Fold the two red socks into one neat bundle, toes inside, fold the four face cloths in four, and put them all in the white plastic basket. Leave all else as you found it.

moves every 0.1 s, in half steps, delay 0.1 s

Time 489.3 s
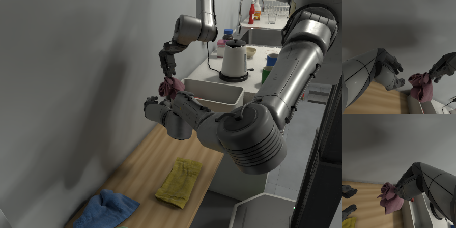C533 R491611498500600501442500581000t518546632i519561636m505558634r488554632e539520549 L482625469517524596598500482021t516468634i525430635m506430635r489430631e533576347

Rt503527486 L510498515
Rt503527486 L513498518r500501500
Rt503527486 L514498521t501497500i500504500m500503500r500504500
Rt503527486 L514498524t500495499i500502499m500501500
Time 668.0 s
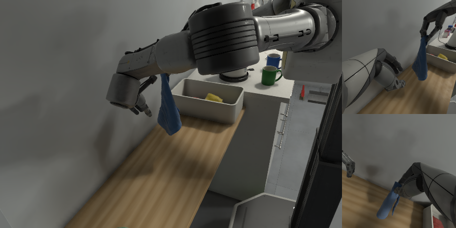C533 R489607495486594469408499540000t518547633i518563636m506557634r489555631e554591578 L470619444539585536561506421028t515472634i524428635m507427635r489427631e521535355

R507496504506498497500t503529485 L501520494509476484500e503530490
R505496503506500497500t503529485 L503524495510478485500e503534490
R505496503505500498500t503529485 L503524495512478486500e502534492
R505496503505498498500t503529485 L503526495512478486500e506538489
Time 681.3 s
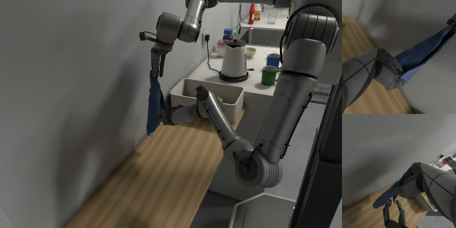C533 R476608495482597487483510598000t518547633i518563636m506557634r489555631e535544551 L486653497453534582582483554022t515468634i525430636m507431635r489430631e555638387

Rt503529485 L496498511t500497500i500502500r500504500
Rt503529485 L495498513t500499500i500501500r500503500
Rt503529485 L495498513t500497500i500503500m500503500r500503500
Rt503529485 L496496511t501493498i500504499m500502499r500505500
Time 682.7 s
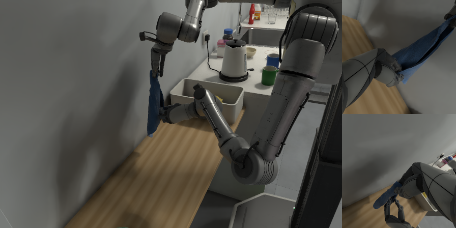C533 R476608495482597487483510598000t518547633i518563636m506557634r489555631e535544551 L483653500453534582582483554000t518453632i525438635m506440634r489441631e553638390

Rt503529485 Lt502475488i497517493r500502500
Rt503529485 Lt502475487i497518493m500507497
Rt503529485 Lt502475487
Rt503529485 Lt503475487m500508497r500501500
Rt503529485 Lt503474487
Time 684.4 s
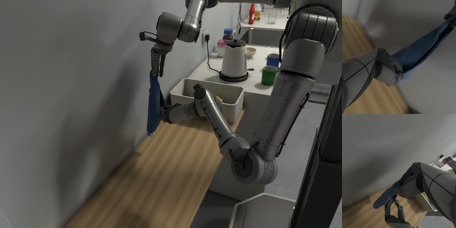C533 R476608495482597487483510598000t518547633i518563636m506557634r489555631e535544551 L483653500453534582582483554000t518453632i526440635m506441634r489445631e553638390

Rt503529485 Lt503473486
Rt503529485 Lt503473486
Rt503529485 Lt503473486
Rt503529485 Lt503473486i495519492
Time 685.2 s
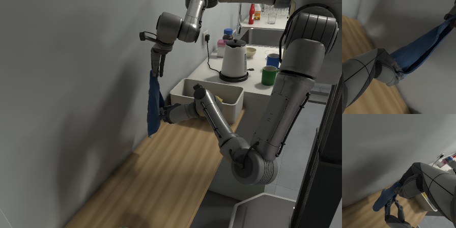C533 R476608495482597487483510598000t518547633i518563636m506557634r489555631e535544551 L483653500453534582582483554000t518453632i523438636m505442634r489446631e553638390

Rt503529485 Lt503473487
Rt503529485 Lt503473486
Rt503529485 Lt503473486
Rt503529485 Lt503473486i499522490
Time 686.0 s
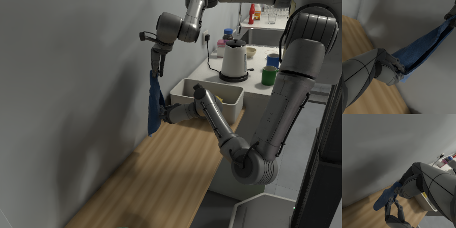C533 R476608495482597487483510598000t518547633i518563636m506557634r489555631e535544551 L483653500453534582582483554000t518451632i530442635m505441635r489446631e553638390

Rt503529485 Lt503474486i492517492
Rt503529485 Lt503474486i495520491
Rt503529485 Lt503473486
Rt503529485 Lt503474486
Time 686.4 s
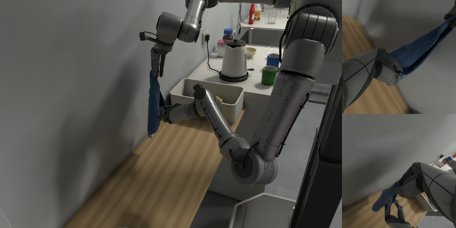C533 R476608495482597487483510598000t518547633i518563636m506557634r489555631e535544551 L483653500453534582582483554000t518451632i523438636m505442635r489447631e553638390

Rt503529485 Lt503474486i501522490
Rt503529485 Lt503474486
Rt503529485 Lt503474486
Rt503529485 Lt503474486
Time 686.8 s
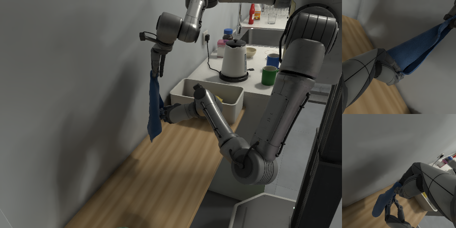C533 R476608495482597487483510598000t518547633i518563636m506557634r489555631e535544551 L483653500453533582582483554000t518451632i520438636m504444634r489447631e553638390

Rt503529485 Lt503474486
Rt503529485 Lt503474486
Rt503529485 Lt503474486
Rt503529485 Lt503474486
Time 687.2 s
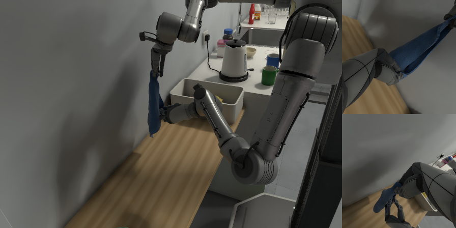C533 R476608495482597487483510598000t518547633i518563636m506557634r489555631e535544551 L483653500453534582582483554000t518451632i520438636m504444634r489447631e553638390

Rt503529485 Lt503474486
Rt503529485 Lt503474486
Rt503529485 Lt503474486
Rt503529485 Lt503474486
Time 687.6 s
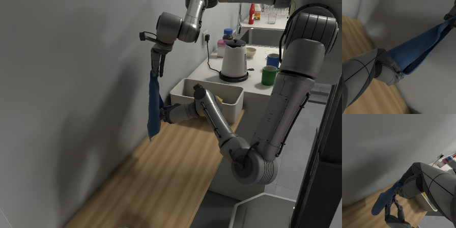C533 R476608495482597487483510598000t518547633i518563636m506557634r489555631e535544551 L483653500453534582582483554000t518451632i520438636m504444634r489447631e553638390

Rt503529485 Lt503474486
Rt503529485 Lt503474486
Rt503529485 Lt503474486
Rt503529485 Lt503474486
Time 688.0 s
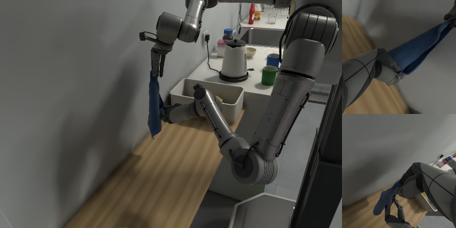C533 R476608495482597487483510598000t518547633i518563636m506557634r489555631e535544551 L483653500453534582582483554000t518451632i520438636m504444634r489447631e553638390

Rt503529485 Lt503474486
Rt503529485 Lt503474486
Rt503529485 Lt503474486
Rt503529485 Lt503474486
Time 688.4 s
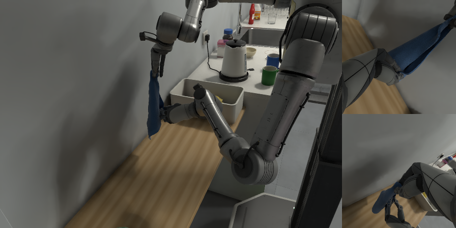C533 R476608495482597487483510598000t518547633i518563636m506557634r489555631e535544551 L483653500453534582582483554000t518451632i520438636m504444634r489447631e553638390

Rt503529485 Lt503474486
Rt503529485 Lt503474486
Rt503529485 Lt503474486
Rt503529485 Lt503474486
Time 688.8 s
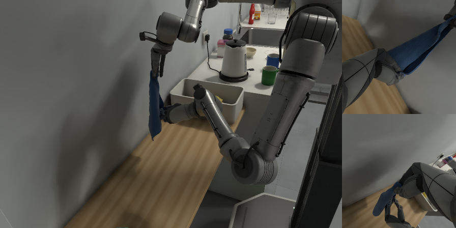C533 R476608495482597487483510598000t518547633i518563636m506557634r489555631e535544551 L483653500453534582582483554000t518451632i520438636m504444634r489447631e553638390

Rt503529485 Lt503474486
Rt503529485 Lt503474486
Rt503529485 Lt503474486
Rt503529485 Lt503474486
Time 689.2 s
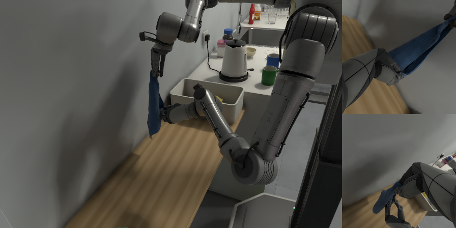C533 R476608495482597487483510598000t518547633i518563636m506557634r489555631e535544551 L483653500453534582582483554000t518451632i520438636m504444634r489447631e553638390

Rt503529485 Lt503474486
Rt503529485 Lt503474486
Rt503529485 Lt503474486
Rt503529485 Lt503474486
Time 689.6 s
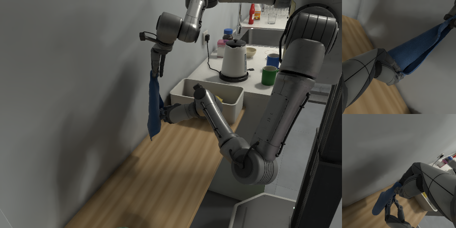C533 R476608495482597487483510598000t518547633i518563636m506557634r489555631e535544551 L483653500453534582582483554000t518451632i520438636m504444634r489447631e553638390

Rt503529485 Lt503474486
Rt503529485 Lt503474486
Rt503529485 Lt503474486
Rt503529485 Lt503474486
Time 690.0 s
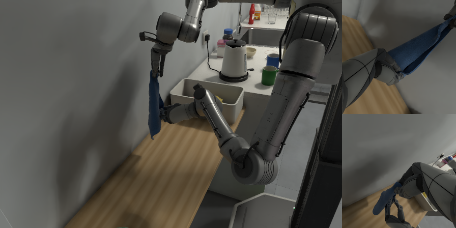C533 R476608495482597487483510598000t518547633i518563636m506557634r489555631e535544551 L483653500453534582582483554000t518451632i520438636m504444634r489447631e553638390

Rt503529485 Lt503474486
Rt503529485 Lt503474486
Rt503529485 Lt503474486
Rt503529485 Lt503474486
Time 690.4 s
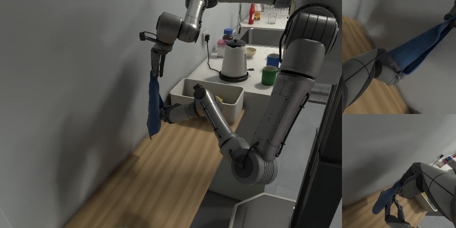C533 R476608495482597487483510598000t518547633i518563636m506557634r489555631e535544551 L483653500453534582582483554000t518451632i520438636m504444634r489447631e553638390

Rt503529485 Lt503474486
Rt503529485 Lt503474486
Rt503529485 Lt503474486
Rt503529485 Lt503474486
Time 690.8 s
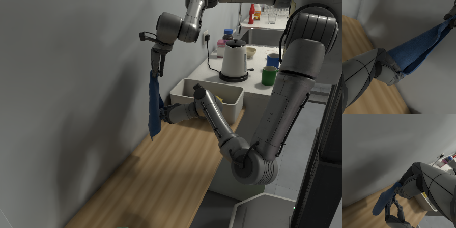C533 R476608495482597487483510598000t518547633i518563636m506557634r489555631e535544551 L483653500453534582582483554000t518451632i520438636m504444634r489447631e553638390

Rt503529485 Lt503474486
Rt503529485 Lt503474486
Rt503529485 Lt503474486
Rt503529485 Lt503474486
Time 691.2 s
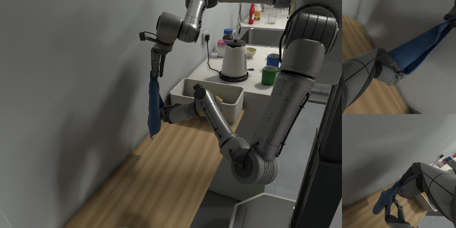C533 R476608495482597487483510598000t518547633i518563636m506557634r489555631e535544551 L483653500453534582582483554000t518451632i520438636m504444634r489447631e553638390

Rt503529485 Lt503474486
Rt503529485 Lt503474486
Rt503529485 Lt503474486
Rt503529485 Lt503474486
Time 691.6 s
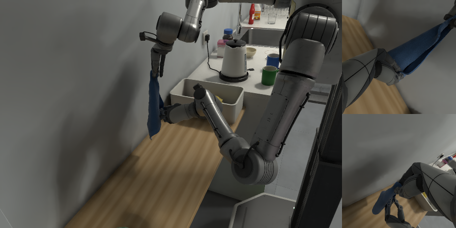C533 R476608495482597487483510598000t518547633i518563636m506557634r489555631e535544551 L483653500453534582582483554000t518451632i520438636m504444634r489447631e553638390

Rt503529485 Lt503474486
Rt503529485 Lt503474486
Rt503529485 Lt503474486
Rt503529485 Lt503474486
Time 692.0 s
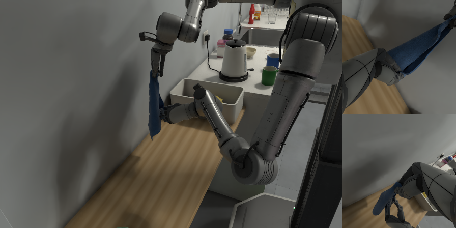C533 R476608495482597487483510598000t518547633i518563636m506557634r489555631e535544551 L483653500453534582582483554000t518451632i520438636m504444634r489447631e553638390

Rt503529485 Lt503474486
Rt503529485 Lt503474486
Rt503529485 Lt503474486
Rt503529485 Lt503474486
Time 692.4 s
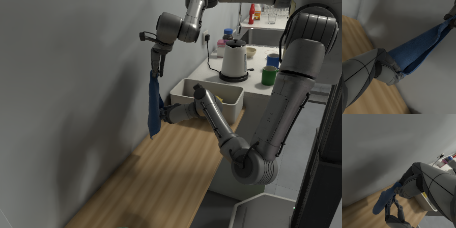C533 R476608495482597487483510598000t518547633i518563636m506557634r489555631e535544551 L483653500453534582582483554000t518451632i520438636m504444634r489447631e553638390

Rt503529485 Lt503474486
Rt503529485 Lt503474486
Rt503529485 Lt503475487i501522491m501507497
Rt503529485 L504498502501500498500t501485493i502516494m501502498r500496500
Rt503529485 Lt499500499i504507497m502498500r500493500
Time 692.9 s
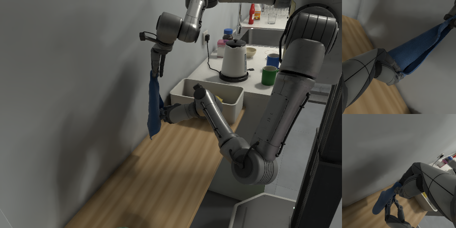C533 R476608495482597487483510598000t518547633i518563636m506557634r489555631e535544551 L483653500453534582582483554000t518451632i520438636m504444634r489447631e552638390

Rt503529485 Lt498512502i503498499m502492501r500492500
Rt503529485 Lt497516502i502496499m502489501r500492500
Rt503529485 Lt497517502i501495499m502489501r500492500
Rt503529485 Lt499508501i501495500m501493501
